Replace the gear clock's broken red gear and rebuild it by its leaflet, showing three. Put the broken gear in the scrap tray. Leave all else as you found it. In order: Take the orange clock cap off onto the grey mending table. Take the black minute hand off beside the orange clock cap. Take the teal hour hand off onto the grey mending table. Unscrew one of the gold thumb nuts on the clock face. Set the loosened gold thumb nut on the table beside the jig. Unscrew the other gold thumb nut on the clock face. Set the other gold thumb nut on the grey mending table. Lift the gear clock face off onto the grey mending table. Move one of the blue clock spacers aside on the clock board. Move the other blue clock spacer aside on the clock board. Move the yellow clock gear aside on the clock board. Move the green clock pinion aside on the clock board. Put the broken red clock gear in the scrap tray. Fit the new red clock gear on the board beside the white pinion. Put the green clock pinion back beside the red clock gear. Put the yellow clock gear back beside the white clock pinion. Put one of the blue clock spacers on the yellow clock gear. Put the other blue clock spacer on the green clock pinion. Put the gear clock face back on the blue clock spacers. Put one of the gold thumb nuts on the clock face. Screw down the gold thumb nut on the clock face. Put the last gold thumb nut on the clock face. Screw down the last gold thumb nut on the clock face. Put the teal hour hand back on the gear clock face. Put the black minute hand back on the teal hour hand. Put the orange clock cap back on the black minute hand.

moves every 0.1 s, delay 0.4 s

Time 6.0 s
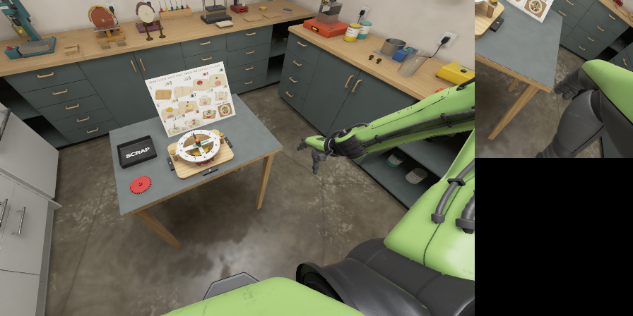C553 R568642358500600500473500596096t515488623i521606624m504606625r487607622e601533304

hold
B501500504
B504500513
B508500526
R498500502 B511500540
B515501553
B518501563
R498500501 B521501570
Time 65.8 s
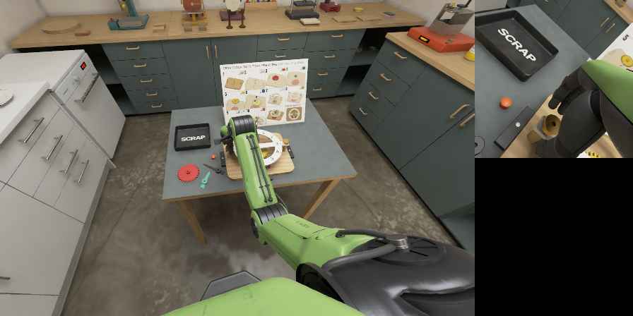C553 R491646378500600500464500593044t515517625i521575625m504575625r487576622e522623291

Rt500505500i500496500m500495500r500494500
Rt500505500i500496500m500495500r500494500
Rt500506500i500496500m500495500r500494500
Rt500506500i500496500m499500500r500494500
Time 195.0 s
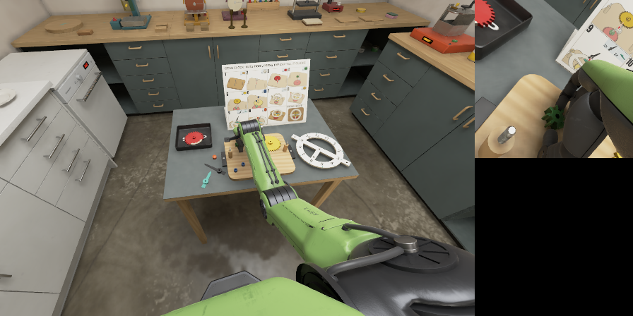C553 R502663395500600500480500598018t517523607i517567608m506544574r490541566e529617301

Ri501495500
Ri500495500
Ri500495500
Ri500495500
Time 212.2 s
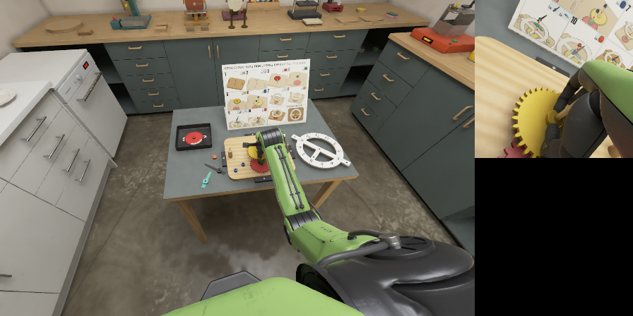C553 R524659382498600503504497600009t517530607i518562609m506546563r490543556e545627287

R500477500500501500500t500496499i499506499m500499506r500499505
R500474500500501500500i499503500r500498507
R499474500500501500500m500500506r500498506
R498474499m500500505r500499505
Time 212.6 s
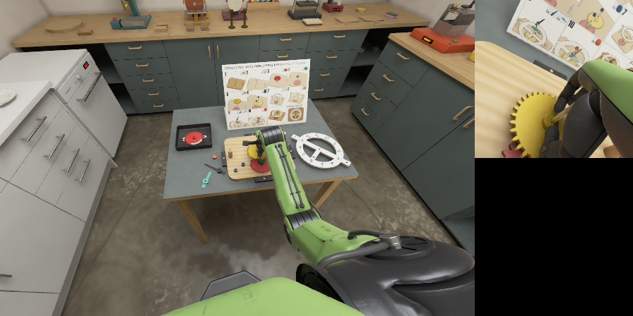C553 R524655382498600503504497600013t517527607i518565608m506546563r490543556e545627288

R496477495m500499505
R489492487499496499500r500500502
R481510478498491499500
R476524474498488499500m500500501
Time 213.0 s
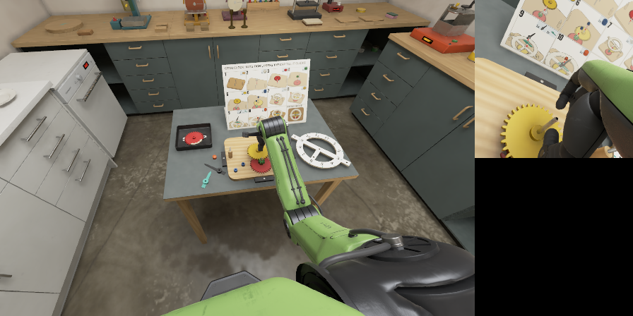C553 R524645382498600504505496600018t517524606i517570608m506544570r490540563e545625291

R476527474498488499500
R479526477498489499500
R483522481499491499500
R487517487499494500500
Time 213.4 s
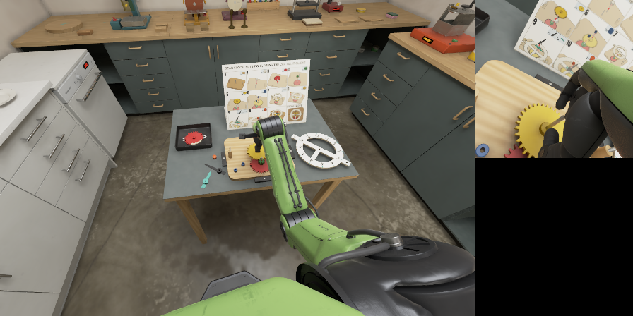C553 R519644376499600502497498600018t517524606i517570608m506543574r490540566e542626289

R491512491500496500500
R495507495
hold
hold
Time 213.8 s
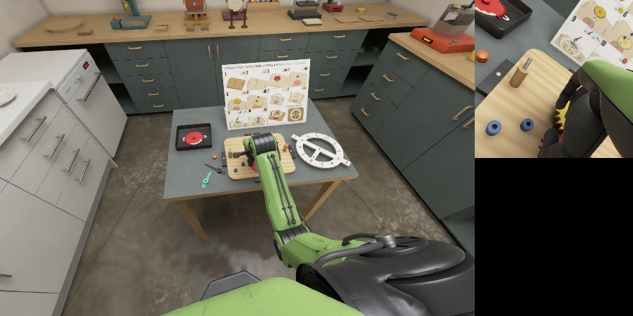C553 R511654367500600500483500599018t517524606i517570608m506544574r490540566e538631279

hold
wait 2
R499499500
hold
hold
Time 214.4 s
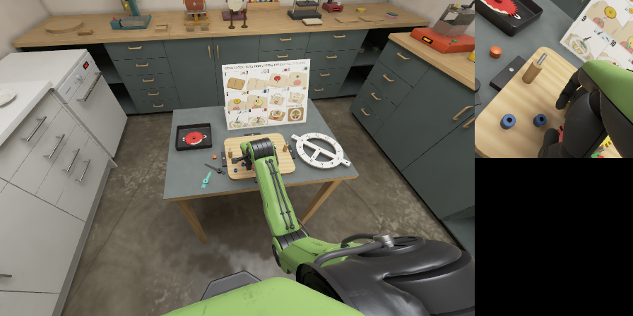C553 R509656366500600500481500598018t517524606i517570608m506544574r490540566e536632276

hold
R497506501500499500500
R495511502
R495515502500498500500
R496515501t501504500i501495499
R497514500t501505500
R499510500i501495500
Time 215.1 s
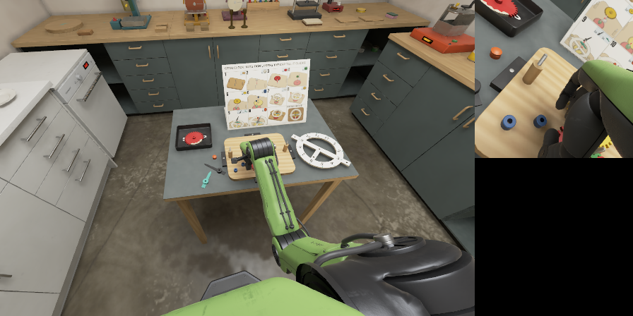C553 R509657366500600500480500598018t517524606i517570608m506544574r490540566e536632277

R500506500500500500500i500495500
R500502500i500495500
Rt500501500i501495500
Rt500503500i501495500
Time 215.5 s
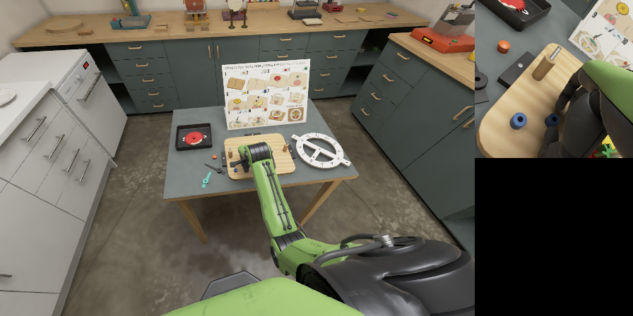C553 R507663366500600500478500598013t517527606i517566608m506544574r490540566e535632275

Rt500504500i501495500
Rt500504500i500495500
Rt500501499i500498498
Rt501505497i501495496m500500497r500501498
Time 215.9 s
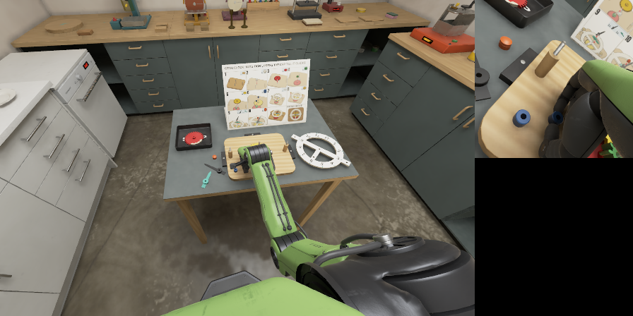C553 R507664366500600500478500598008t518529606i518561608m506543574r490540566e535633275

Rt501508495i502492494r500500497
Rt501508496m500500497
Rt500509496i501490495m500500497r500500497
Rt500508496m500500497r500500497
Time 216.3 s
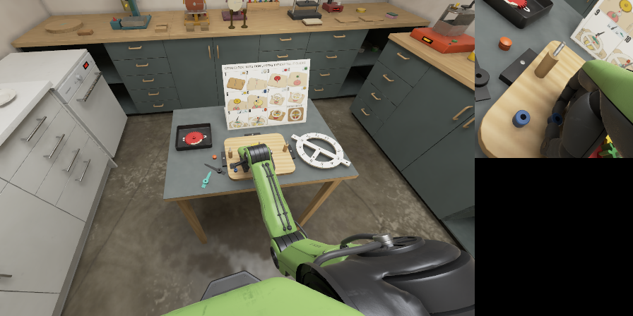C553 R507664367500600500478500598005t517531606i518558608m506543574r490540566e535633275

Rm500500497
Rm500500497r500500497
hold
R500496500m500500497r500501497
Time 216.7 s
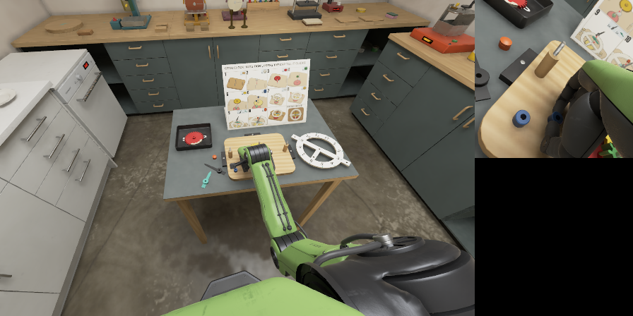C553 R507664366500600500478500598004t518533606i518559608m506544570r490540562e535633275

R500492500
R500486501
R502482503500501500500m500501498r500501499
R508475508500504500500
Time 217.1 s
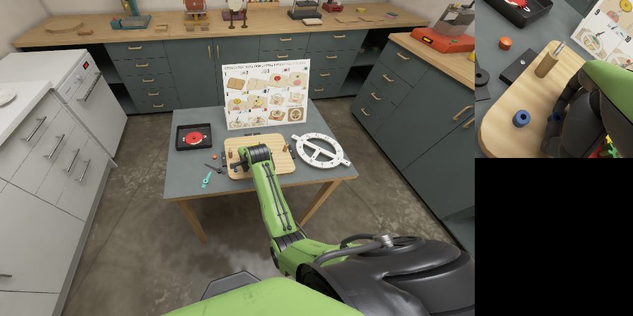C553 R507664366500600500478500598004t518533606i518559608m506544566r490540559e535633275

R515470514500507500500
R522467520501510500500r499501499
R525468523501511500500
R526473524502511500500
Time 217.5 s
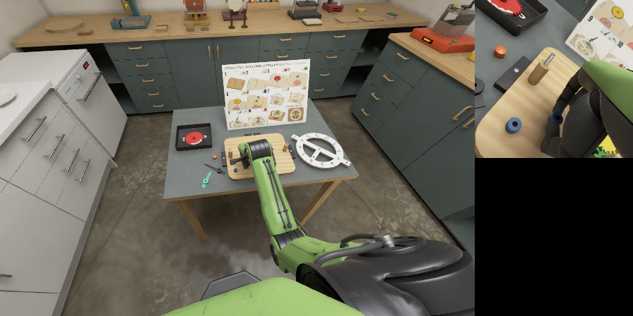C553 R508658367500600500479500598004t518533606i518559608m506544564r490542557e535632277

R524481522502510500500
R519492517502507500500
R514499512501505500500
R508502506
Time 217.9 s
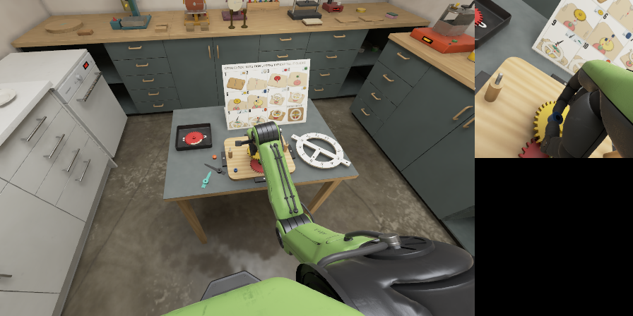C553 R516645376500600501493499600004t518533606i518559608m506545563r489543556e539628286

hold
R501500500
hold
hold
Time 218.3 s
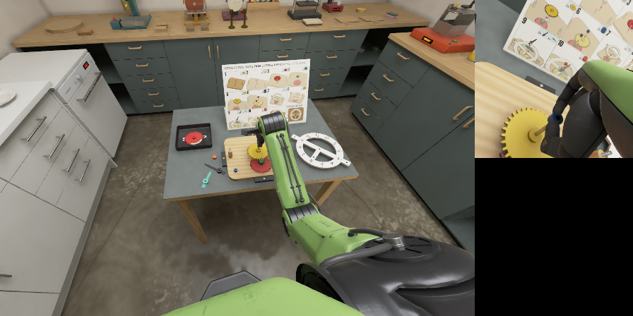C553 R523642382500600503503497600004t518533606i518559608m506545563r489543556e544625292

R500500500500500500500
R500502500
R500504501
R500506501
R500506500
R500505500
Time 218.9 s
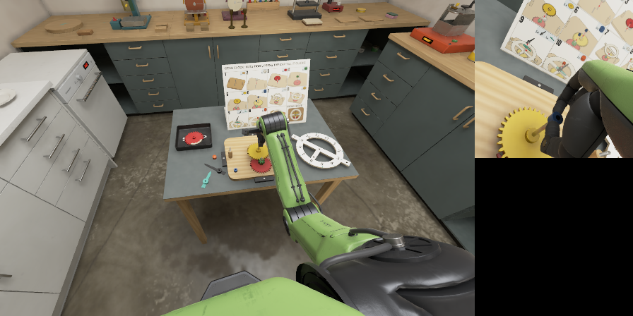C553 R524642382500600504503496600004t518533606i518559608m506545563r489543556e544625292

R500503500
hold
hold
hold
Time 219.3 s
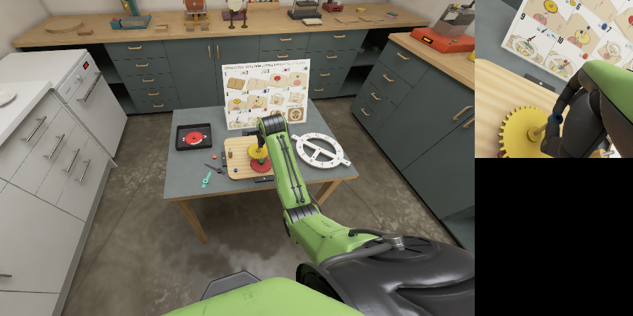C553 R524644383500600503503497600004t518533606i518559608m506545563r489543556e544625292

R500505499
R500510499500499500500
R499515500
R499518500500499500500
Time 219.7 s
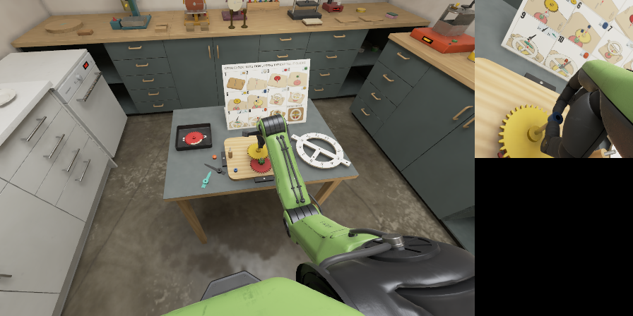C553 R524645383500600503503497600004t518533606i518559608m506545563r489543556e545625292

R500519499500499500500
R500518499
R500514500
R500509500
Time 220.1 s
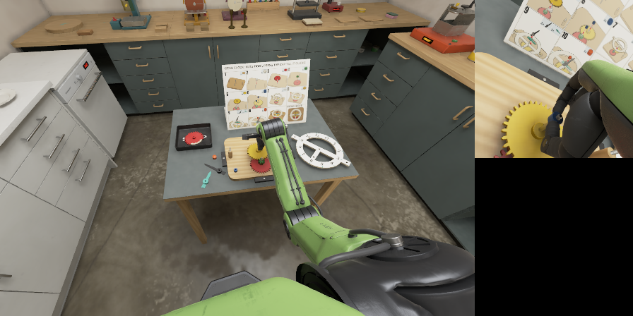C553 R524649383500600503502497600004t518533606i518559608m506545563r489543556e545626290

R500504499
Rt499508496i502489494
hold
hold
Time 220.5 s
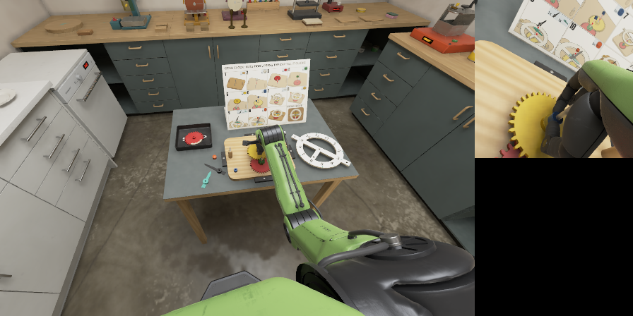C553 R524656383500600503501497600004t518533606i518559608m506545563r489543556e545627288

Rt500504498i501494497
Rt501500500i500499500
Rt501498500i500501500
Rt501497500i500503500
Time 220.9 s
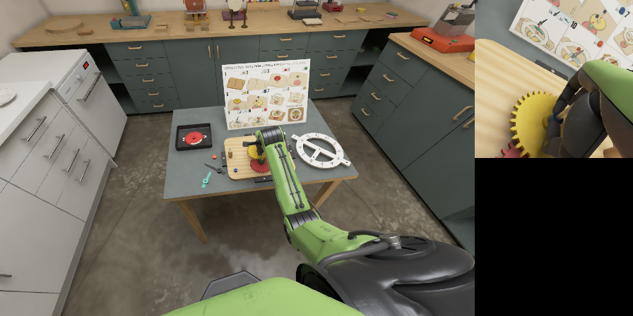C553 R524657382500600503501497600004t517533606i518559608m506545563r489543556e545627288

Rt500495501i500504499
Rt500492501i499509499m500499503r500499502
Rt499494500m500500506r501498506
Rm500498507r501498508
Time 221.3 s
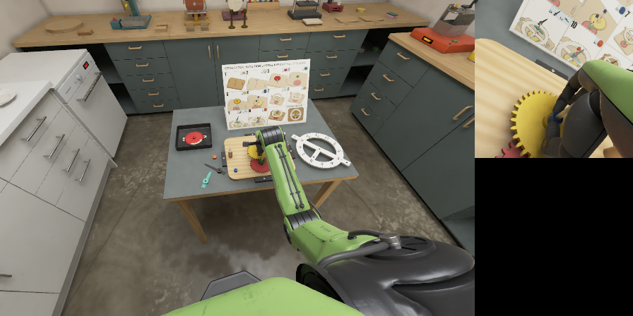C553 R524657382500600503501497600006t518532606i518561609m506545563r489543556e545627288

Rm500500506r501498506
Rm500500505r500499504
R499497500r500500503
R499491500m500500502
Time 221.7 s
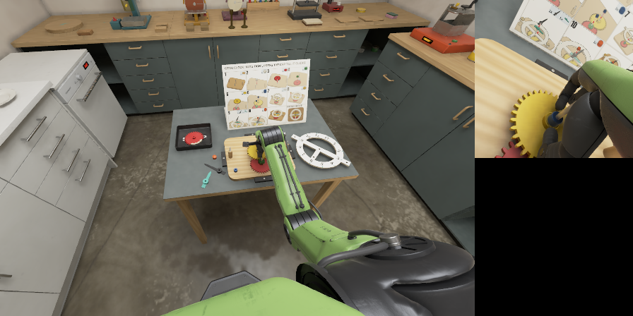C553 R524657382500600503501497600017t517524607i517569608m506544567r490541559e545627288

R500483501m500500501
R500476501500501500500m500500501
R500473500500501500500
R500472500500501500500
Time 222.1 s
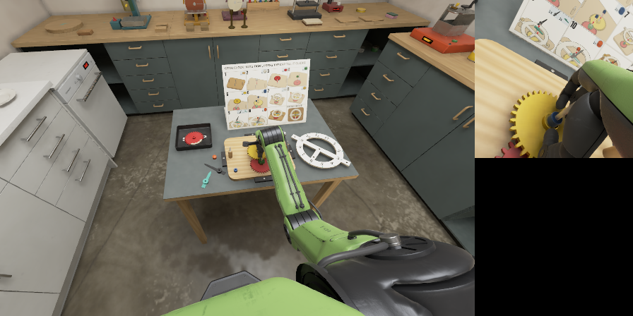C553 R524656382500600503501497600018t517524606i517570608m506544573r490540565e545627288

R496477496500499500500
R489485489499497500500
R481499480499493500500
R474513473499489500500
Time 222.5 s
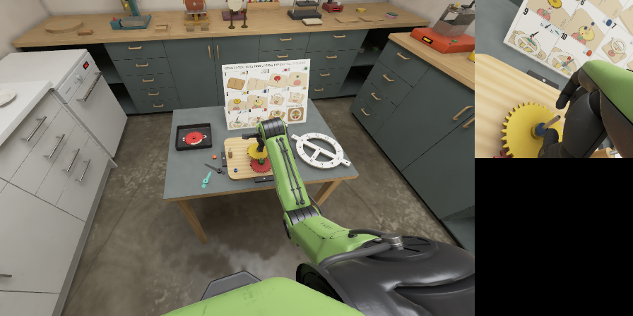C553 R524646383500600504502496600018t517524606i517570608m506544574r490540566e545626291

R470522468498487500500
R468524468498486500500
R470523470499487500500
R474521473499488500500
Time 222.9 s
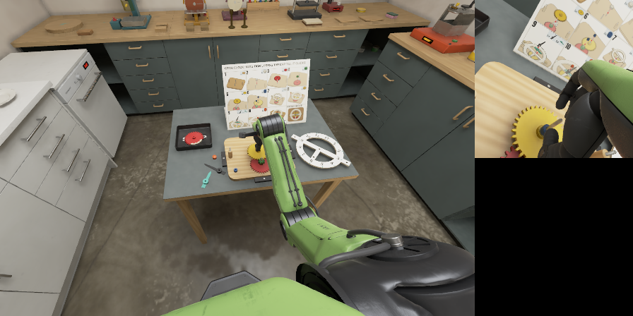C553 R519642377500600503496497600018t517524606i517570608m506544574r490540566e542626290

R479517478499491500500
R484512485499493500500
R490507491499496500500
hold
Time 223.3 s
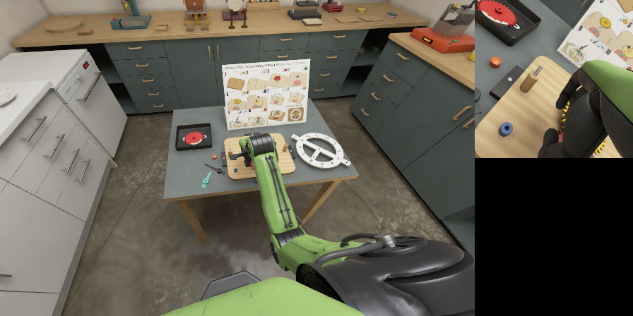C553 R507652364500600501477499597018t517524606i517570608m506544574r490540566e535632278

hold
hold
R496505500500499500500
R493510500500498500500
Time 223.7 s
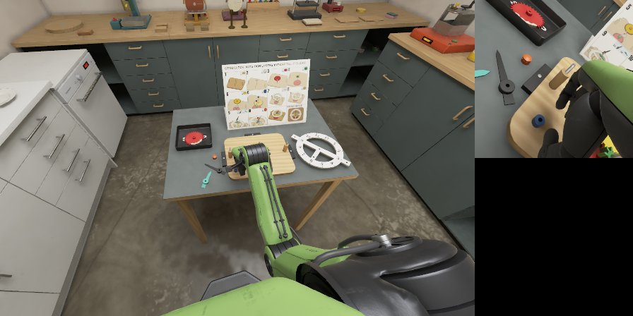C553 R502656359500600500469500595018t517524606i517570608m506544574r490540566e531633271

R493514500500498500500
R495515500t500504500i500496500
R498514500t501505500i501495500
R500511500i501495500
Ri501495500
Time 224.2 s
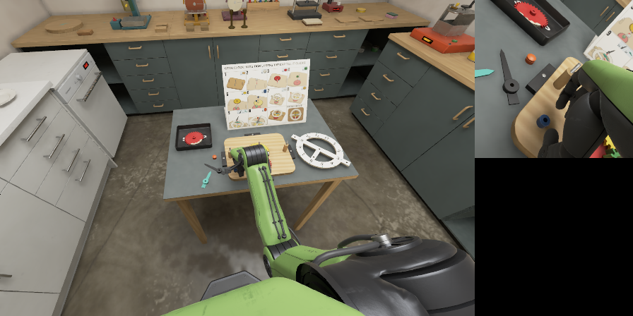C553 R500658359500600500467500595018t517524606i517570608m506544574r490540566e530634271

R500502499i500495500
Rt500501500i500495500
Rt500503500i501495500
Rt500504500i501495500
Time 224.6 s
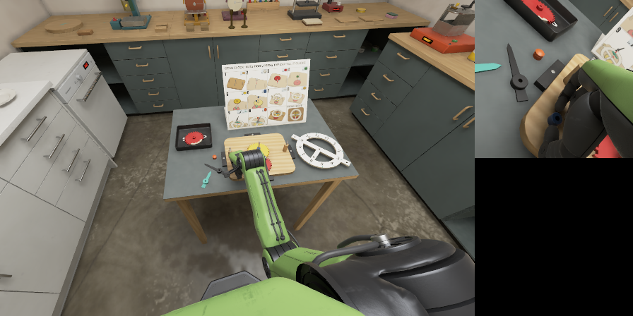C553 R499664359500600500466500594012t517528606i518566608m506544574r490540566e530634269

Rt500504500i501495500
Rt500501499i500498499
Rt500504497i500495496m500500498r500500498
Rt501508495i501492494m500500497r500500497
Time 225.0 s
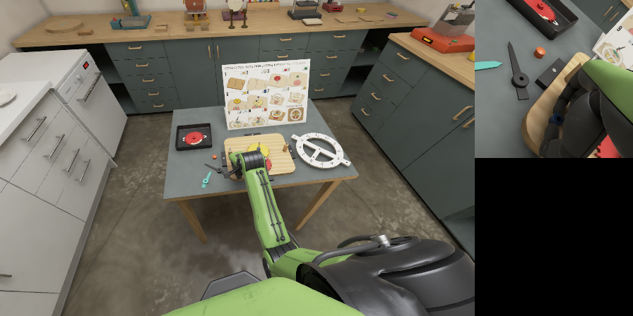C553 R499664358500600500467500594007t518530607i518560608m506544574r490540566e530634269

Rm500500497
Rt501509496i502489495m500500497r500500497
Rt500509496m500500497r500500497
Rm500500497
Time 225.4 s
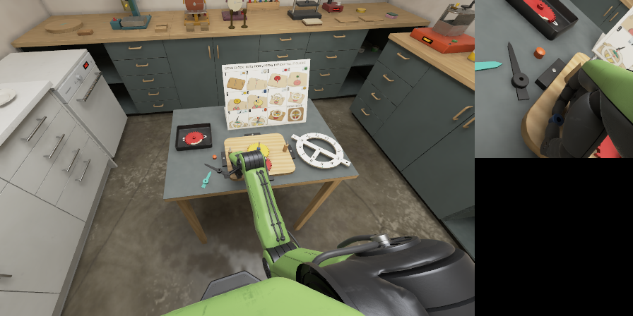C553 R499664359500600500467500594005t518532606i518558608m506544574r490540566e530634269

Ri502489494m500500497r500500497
R500500500
R500497500m500500497r500501497
R500492500
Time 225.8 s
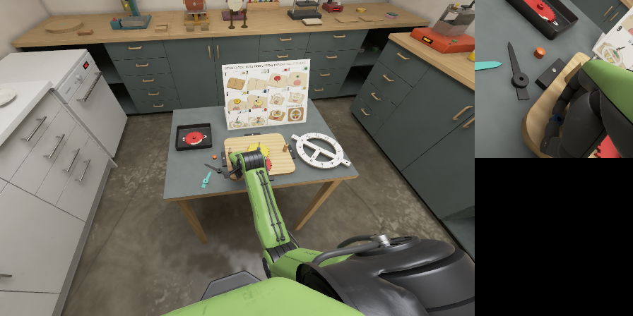C553 R499664359500600500467500594004t518533607i518559608m506544570r490540562e530634269

R502487501m500500497r500501498
R506483502501502500500
R517482506501507500500
R529482510501511500500m500501499r499501499
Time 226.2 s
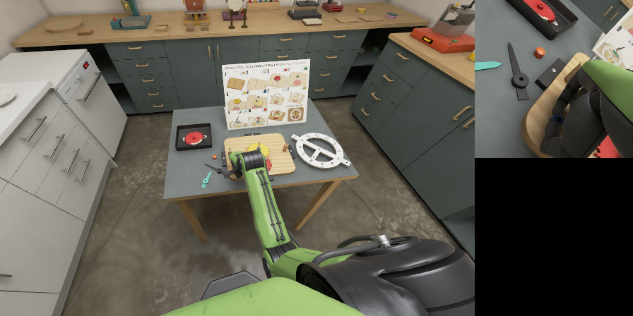C553 R499664358500600500467500594004t518532607i518558609m506544567r490541558e530634269

R538483512501515500500
R542484513502517500500
R540487513502516500500
R535490511501514500500
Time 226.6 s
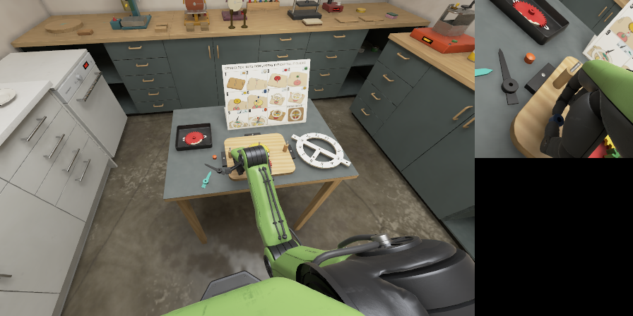C553 R502657360500600501470499595004t518532607i518558609m506544564r490542557e532634271

R526494508500510500500
R519497506500507499500
R510499503
R504500501
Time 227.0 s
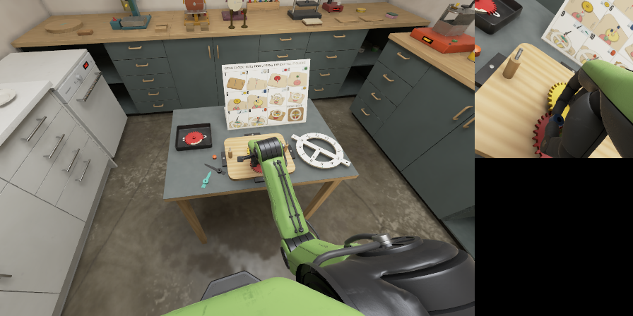C553 R518651365499600503492497600004t518532607i518558609m506545563r489543556e543632276

hold
hold
R499502500
R498505501501499500500
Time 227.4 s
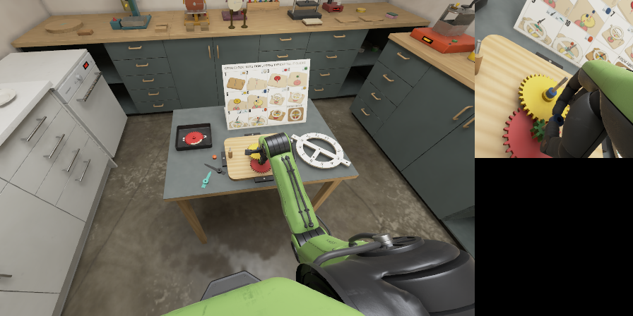C553 R526649367500600503503497600004t518532607i518558609m506545563r489543556e549631278

R497506501
R498506500500499500500
hold
hold
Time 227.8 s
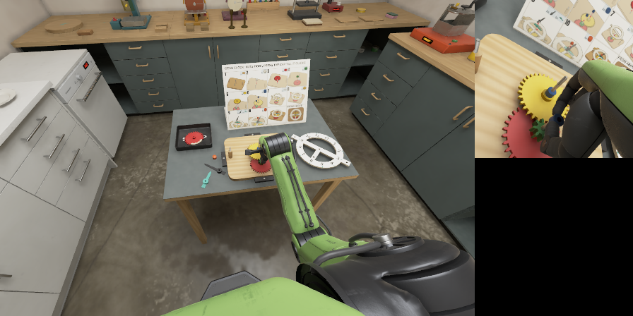C553 R526650367500600503503497600004t518532607i518558609m506545563r489543556e549631278

hold
R500506500
R500511499
R500512499
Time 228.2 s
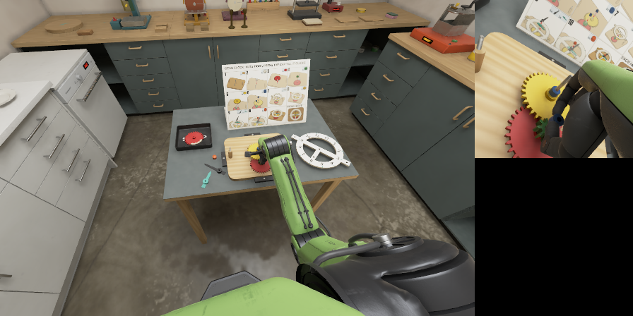C553 R525652368500600503501497600004t518533607i518559609m506545563r489543556e549631277

R500508499500499500500
R500505499
hold
hold
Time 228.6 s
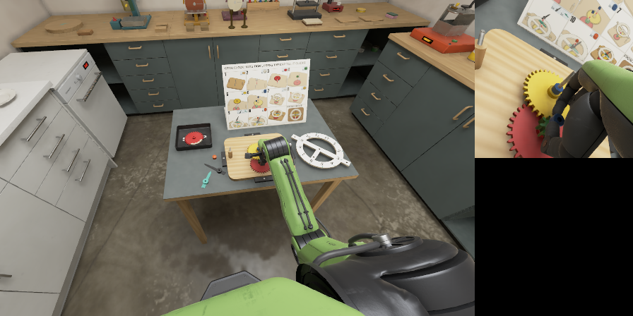C553 R526654368500600503501497600004t518533607i518559609m506545563r489543556e549632276

hold
Rt500504498i501494497
Rt500499500i500499500
Rt500498500i500501500
Rt500497501i500503500
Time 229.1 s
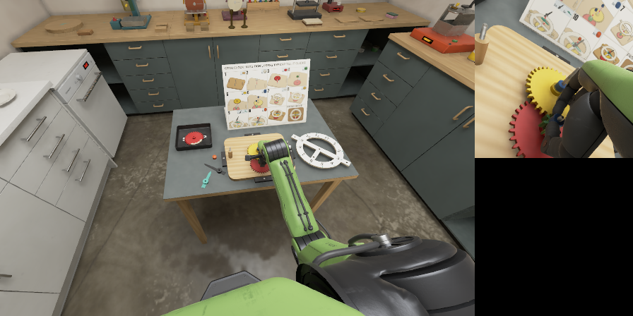C553 R526656368500600503500497600004t518533607i518559609m506545563r489543556e549632276

Rt500496500i500504500
R500499500t500493500i499510499m500499503r500499502
Rm500500506r500499505
Rt499497500m500500506
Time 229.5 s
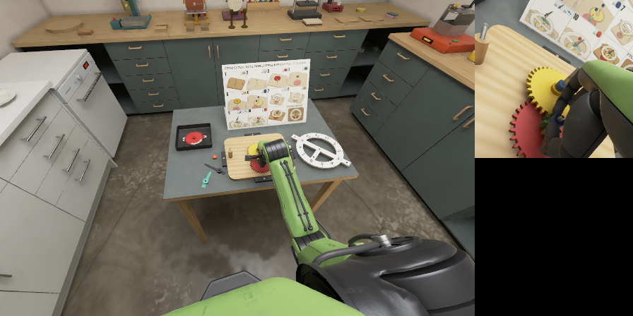C553 R526656367500600503500497600006t518531607i518560609m506545563r489543556e549632276

Rm500500506r501499506
Rm500499505r501499505
R500497500m500499504r501499505
R500493500500501500500
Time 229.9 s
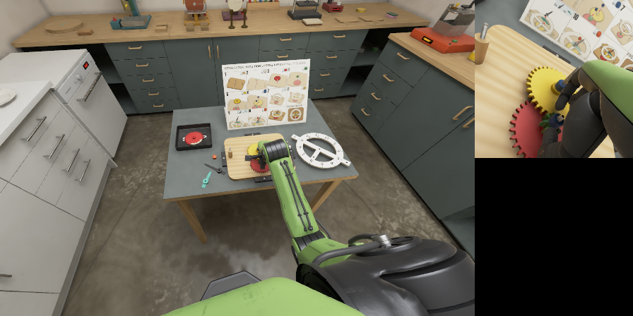C553 R526656367500600503500497600017t518524607i517569608m506544567r489542559e549632276

R500488501
R500484501m500500501
R500479500500501500500
R500475499
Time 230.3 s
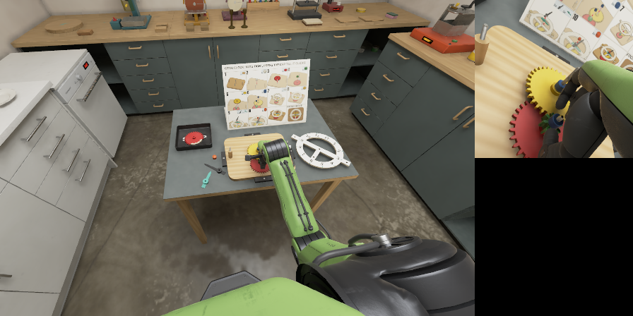C553 R526655367500600503501497600017t517524607i517570608m506543573r490540565e549632276

R500472500500502500500
R500473500
R500477500
R499482500500501500500
